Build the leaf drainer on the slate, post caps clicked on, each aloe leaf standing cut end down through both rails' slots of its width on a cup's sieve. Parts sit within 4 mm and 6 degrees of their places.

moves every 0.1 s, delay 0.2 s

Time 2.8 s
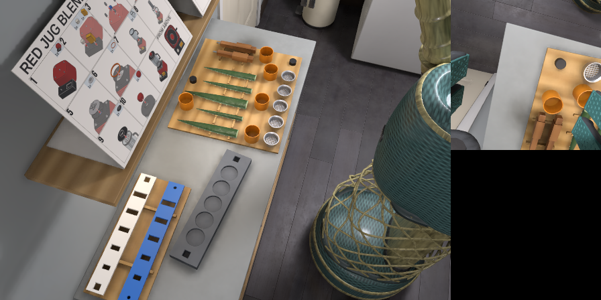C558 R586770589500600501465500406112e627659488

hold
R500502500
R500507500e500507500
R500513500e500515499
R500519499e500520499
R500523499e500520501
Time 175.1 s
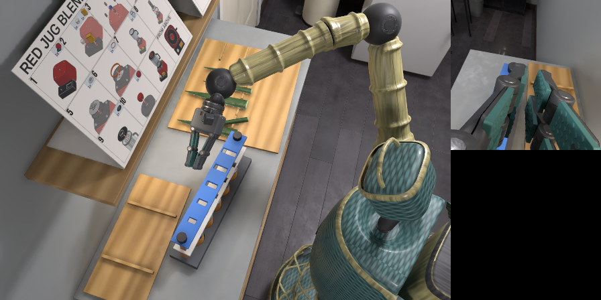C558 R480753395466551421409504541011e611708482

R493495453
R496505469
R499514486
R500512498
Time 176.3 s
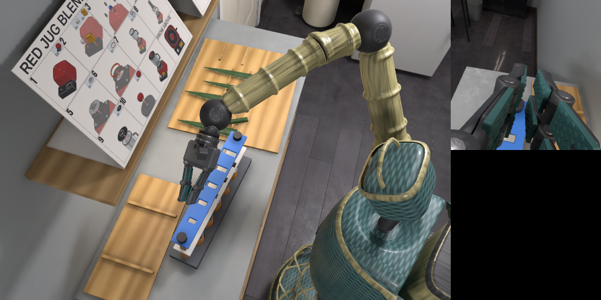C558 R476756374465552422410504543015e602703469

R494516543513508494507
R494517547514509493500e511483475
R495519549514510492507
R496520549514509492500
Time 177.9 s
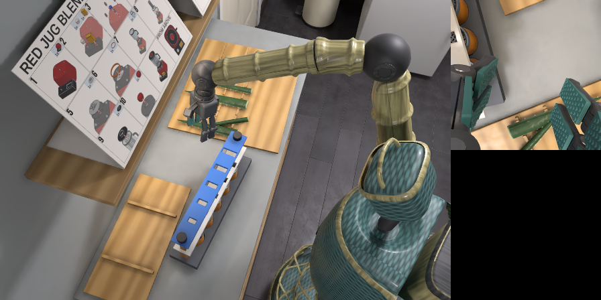C558 R483788452491599491446502584068e597689430

R523518539508509486500
R525518538508509486500
R526518538508509486500e478509492
R526517536508509486500e478510496
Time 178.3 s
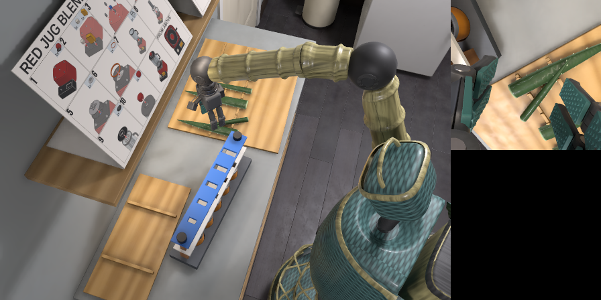C558 R493796470511599503458502591068e588692426

R525516534507508486500e477511498
R520513527505507489500
R514510519504505492500
R508505510503502495500
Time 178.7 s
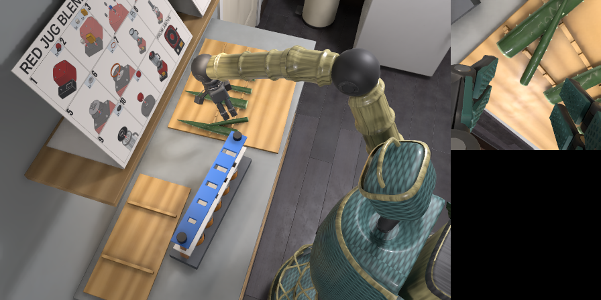C558 R504803484531595508471501596068e580696426

hold
hold
hold
R508511501500501501489
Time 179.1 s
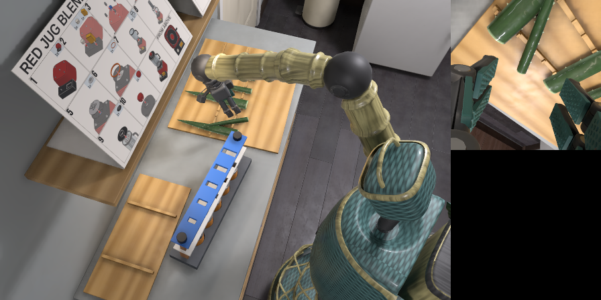C558 R506804487535593510472500596068e577697425

R515521502500502503482
R518524503504502506500e510494496
R516522503509503508500e509493483
R512516502514503509500e504494469
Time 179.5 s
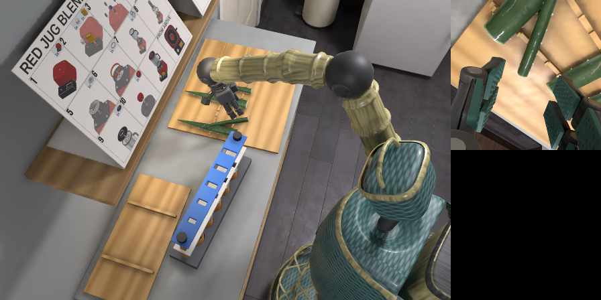C558 R511812488531595511475497597050e579696425

R507510501515502508500
R505506501513501506500
R504504502510500504500e499499479
R502502501505500502500e502499493
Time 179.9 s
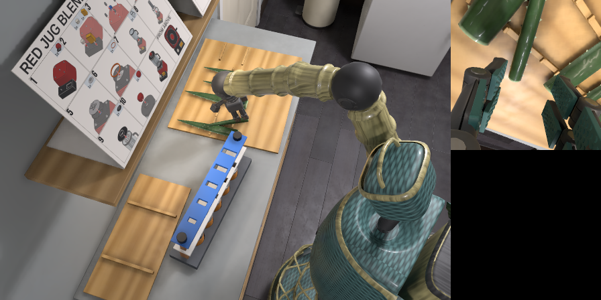C558 R515817489520593529479475595050e579694410

hold
hold
hold
hold
R502503500497500499497
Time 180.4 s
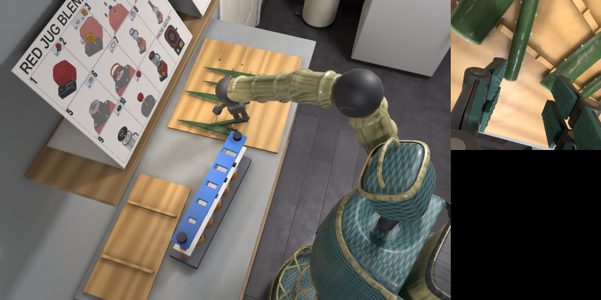C558 R516818489519592533480470593050e580694408

R504505501494499498494
R504506502492499498500
R504505502491499498497
R504505501491499498500
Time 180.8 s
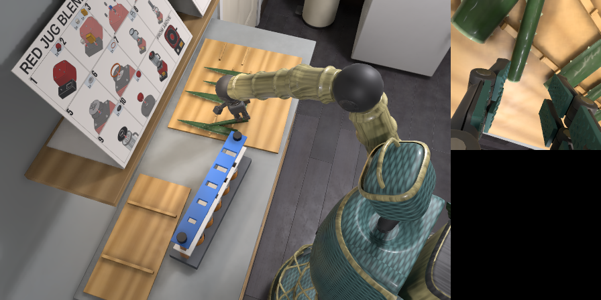C558 R517820489520594526479478595044e581694415

R504506501492499498497e506501529
R504506501492499498500
R505506501491499498496
R504509501493499498500
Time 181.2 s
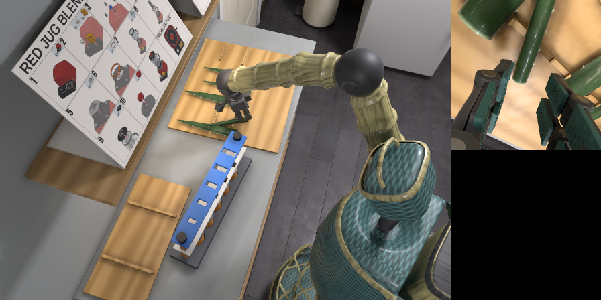C558 R519822490523596515476491597038e584694428

R502513501495499498500
R501516500497500499500
R500516500
R500509500
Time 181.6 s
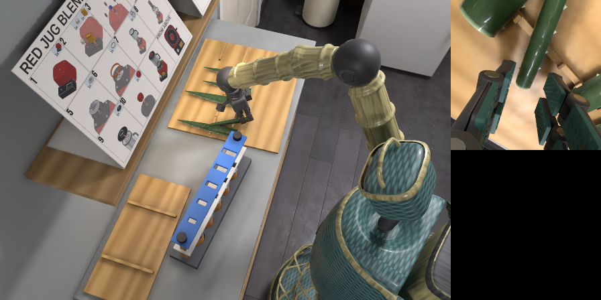C558 R520827490525597507475500597034e584696434

R500503499500500500497
R500500499500500500497
R499500499500500500487
hold
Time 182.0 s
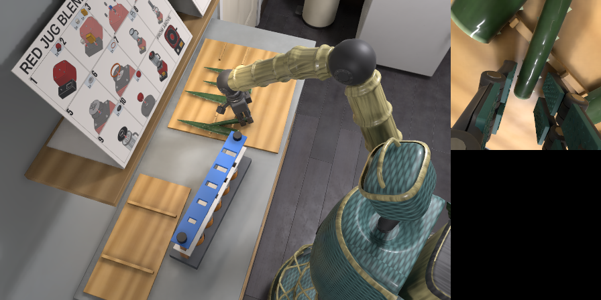C558 R520830490525597506476500597031e582697436

hold
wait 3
R501500500500500500497
hold
hold
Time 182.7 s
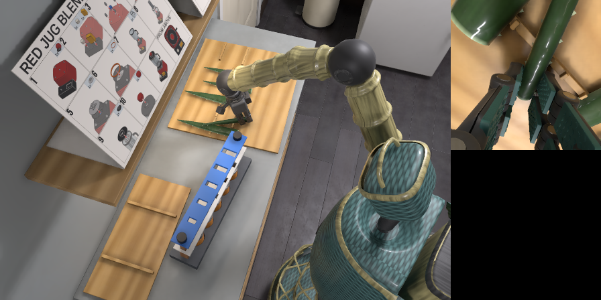C558 R520830490525597506476500597018e582697436

hold
hold
hold
R500490500e506497500
R500480500500501500500e511494498
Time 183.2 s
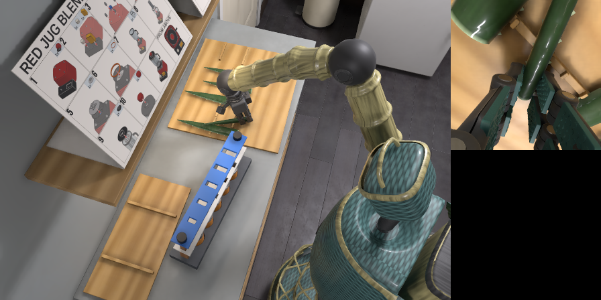C558 R520830490525597506476500597017e582697436

R502481499500504500500
R503489498500508500500
R504496498500510500500
R505499498500511500500
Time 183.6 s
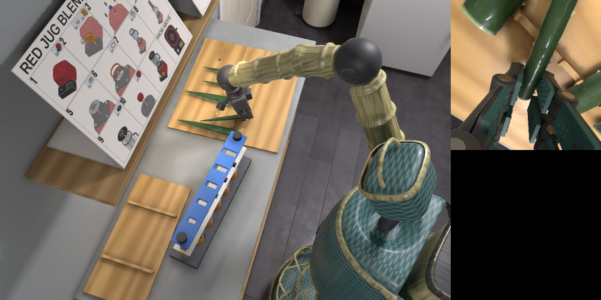C558 R521824490525597506478500598017e585695435

R506500499500511500500
R505500499500511500500
R504500498500511499500e499500498
R505499498500511499500e500500498
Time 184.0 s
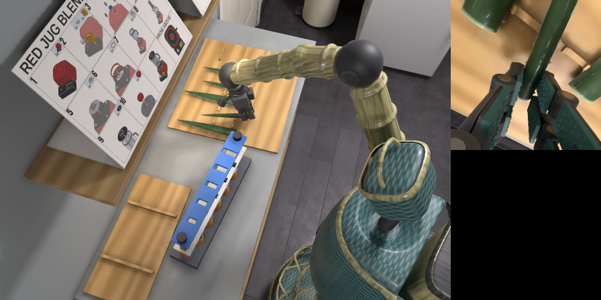C558 R523823489526597501497500600017e584695432

R505499499500510500500e500499497
R505500498500510500500e500499497
R505500498501511500500e500499497
R504501498500511500500e499500497
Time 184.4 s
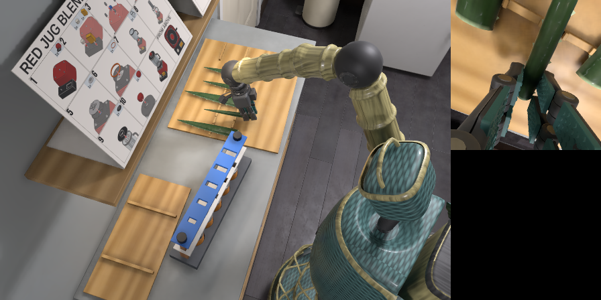C558 R525823489526597496513500599017e584695431

R504507499500507500500e496502500
R502513499500504500500e494504503
R501510500
R500503500
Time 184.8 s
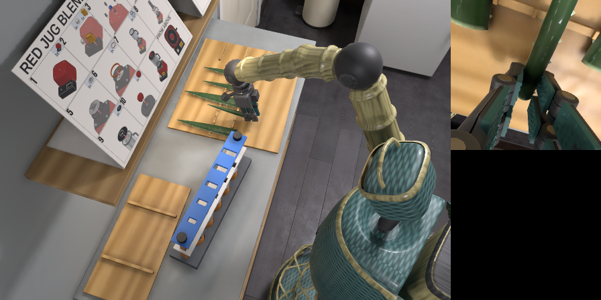C558 R527826488525597493526500597017e583696431

hold
hold
R499503500
R500506499
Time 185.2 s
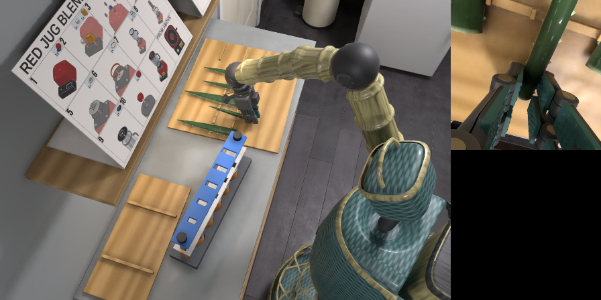C558 R527827488525597493527500596017e582696431

R500507499
R500506499
R500504499
hold
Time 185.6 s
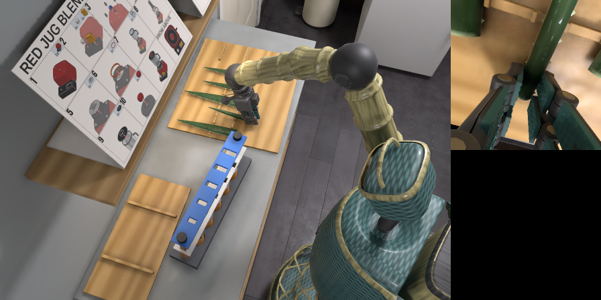C558 R527830488525597493527500596017e581697432

hold
R499500500500500500514
hold
hold
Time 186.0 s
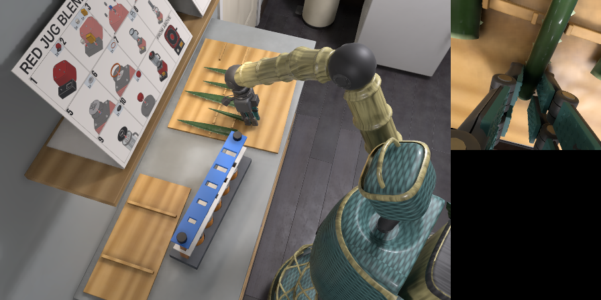C558 R527830488525597493527500596017e581697432

hold
hold
hold
R500488500
R497475500501500500508e510493493
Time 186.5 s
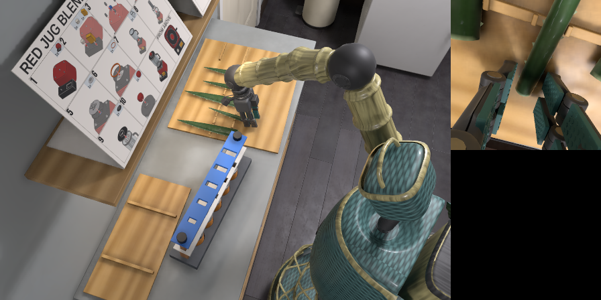C558 R527830488525597493527500596031e581697432

R485469503503501499500
R474473507505502498511
R473482507510501497500
R478491506515501496505e475509467
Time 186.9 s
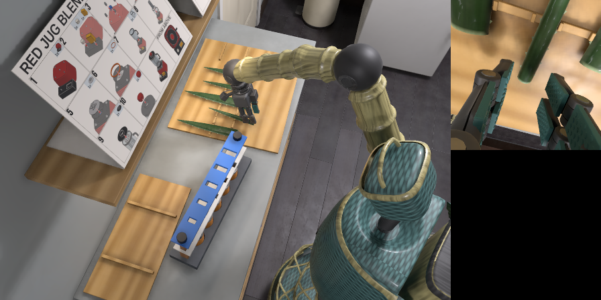C558 R522820489526597496528497596042e580696427

R472496507514501496500e474513483
R463500510509500497500e476516503
R467505510504500498500e483514515
R477505506502500500500e488510515
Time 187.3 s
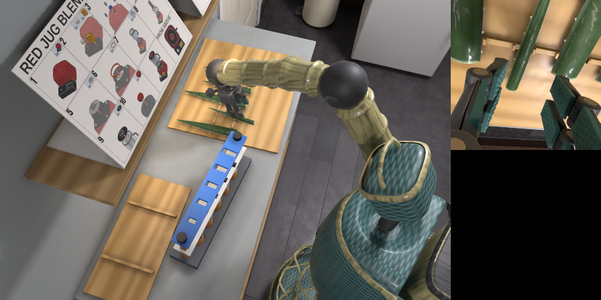C558 R510816492531594513529478593048e570701420

R488502502
R495501500
hold
hold
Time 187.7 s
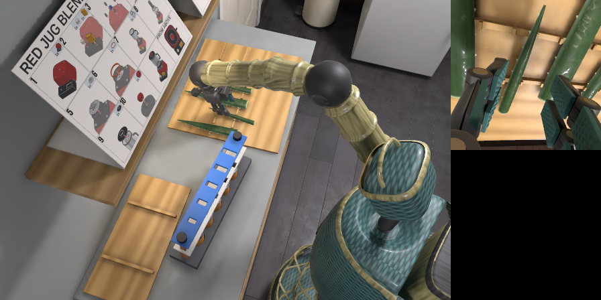C558 R501817495532594515529475593048e566704424

R501499500
hold
R501499500
hold
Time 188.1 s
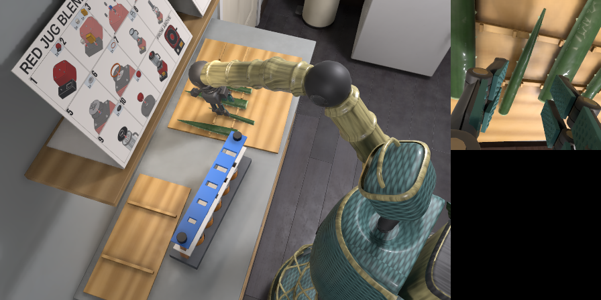C558 R501817495532594515529475593048e566704424

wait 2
R500500501496500501500
R500500501491500503500
R499501502487500504500
R499500502486501504500e510502532
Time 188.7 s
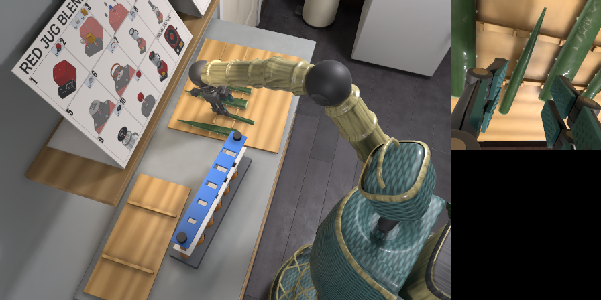C558 R501817495530595511529480594048e568703429

R497500503489502503500e503504520
R497501504493502502500e498505511
R499500503497502501500e498503505
hold
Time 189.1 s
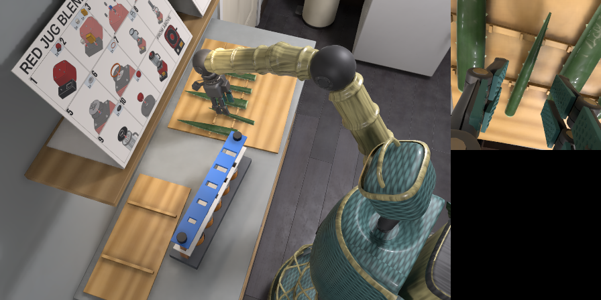C558 R500817497525597494531498595048e571705439

hold
R500500500
hold
hold
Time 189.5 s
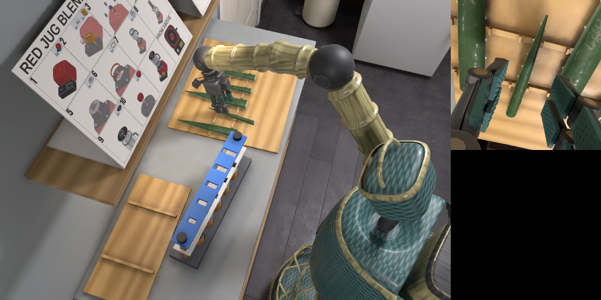C558 R500817497525597492532500595048e571705439

R500500499
R499501499
hold
hold
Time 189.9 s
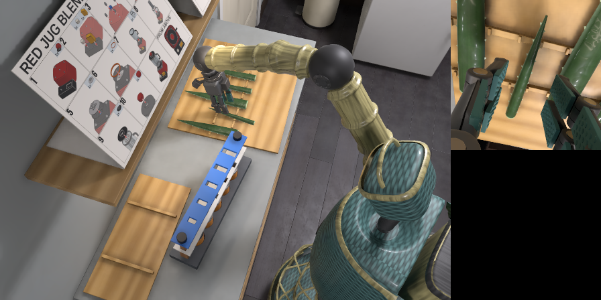C558 R500818497525597492532500595048e571705439

hold
R501507499500500500490
R501514499499499500481
R501517500
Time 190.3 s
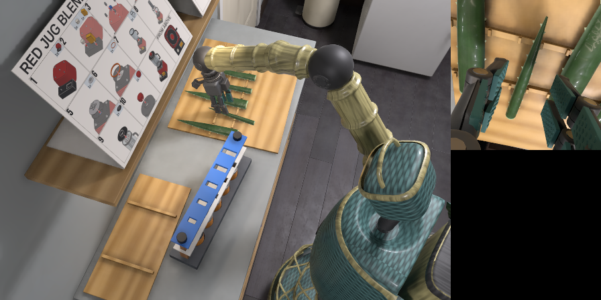C558 R500818497525597492532500595048e570705439

R501515500500500500495
R501514500
R500512500
R500508500
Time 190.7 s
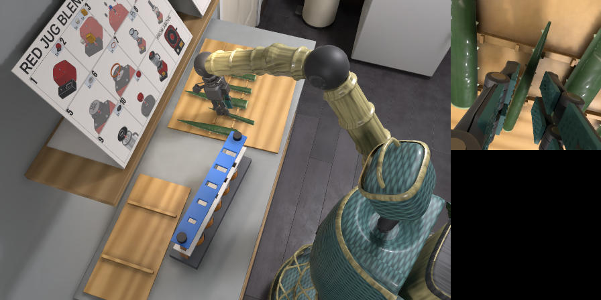C558 R501826497525596492532500595026e568708441

hold
hold
R500499499500500500488
hold
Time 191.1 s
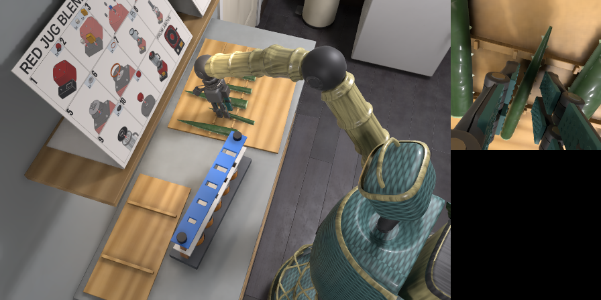C558 R501828497525596491532500595026e567708441

hold
R500499500
hold
hold
hold
